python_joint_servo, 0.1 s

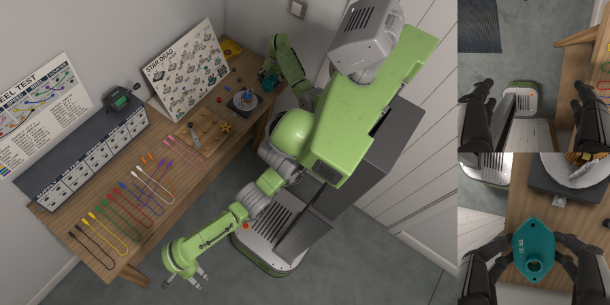R joints 27 -10 42 73 131 134 89, 435 -372 43, 0 1 -100, 97 25 0, 59, tips 18 -38 146, 18 38 146, -18 39 146, -18 -38 147. L joints 80 -24 74 65 113 157 -147, 151 566 152, 1 -1 -100, 100 0 1, 126, tips 18 74 147, 18 -74 147, -18 -74 147, -18 74 147. Torso joints 770. Base. Camera -26 639 1309, 26 -39 -88, -79 -62 4
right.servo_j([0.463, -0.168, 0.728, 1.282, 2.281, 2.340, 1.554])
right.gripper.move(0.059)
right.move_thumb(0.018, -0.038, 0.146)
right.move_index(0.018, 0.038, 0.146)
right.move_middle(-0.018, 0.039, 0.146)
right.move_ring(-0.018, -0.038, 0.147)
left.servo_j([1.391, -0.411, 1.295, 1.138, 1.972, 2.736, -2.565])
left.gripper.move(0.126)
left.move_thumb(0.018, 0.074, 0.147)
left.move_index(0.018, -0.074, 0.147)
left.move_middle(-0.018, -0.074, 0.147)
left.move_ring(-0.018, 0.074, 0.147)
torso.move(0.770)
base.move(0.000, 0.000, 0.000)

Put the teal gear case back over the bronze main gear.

right.servo_j([0.454, -0.194, 0.817, 1.281, 2.196, 2.458, 1.497])
right.gripper.move(0.045)
right.move_thumb(0.018, -0.020, 0.142)
right.move_index(0.018, 0.012, 0.141)
right.move_middle(-0.018, 0.013, 0.141)
right.move_ring(-0.018, -0.012, 0.141)
